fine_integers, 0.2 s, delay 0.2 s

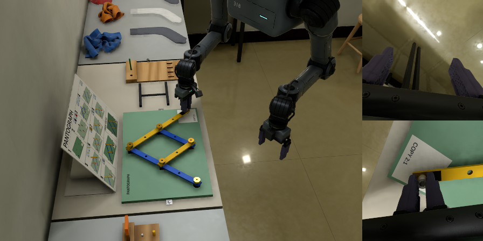R 304 -128 63, 0 0 -100, 99 12 0, 16. L 243 309 105, 0 0 -100, 0 100 0, 94. Base. Camera 1195 891 1220, -48 -56 -67, -76 65 0
30408,-12812,6335,20788,23518,1,1573,24263,30874,10458,1,31414,9,9400,0,0,0

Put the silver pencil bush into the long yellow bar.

30402,-12726,5653,20790,23501,41,10,24241,30833,10420,-1,31417,0,9400,-12,-6,0
